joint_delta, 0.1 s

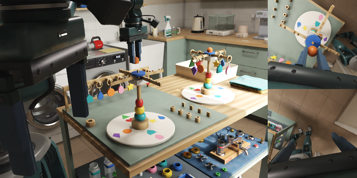R joints 123 66 -92 120 -64 107 -122, 339 -271 1237, 0 0 -100, 0 -100 0, 110. L joints 34 119 -27 130 -65 82 -2, 269 404 1161, 1 0 -100, -42 -91 -1, 27. Torso joints 496. Base. Camera 488 -490 1372, -23 91 -34, 97 23 -5

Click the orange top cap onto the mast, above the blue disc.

L496497500501496498503474 B500500500
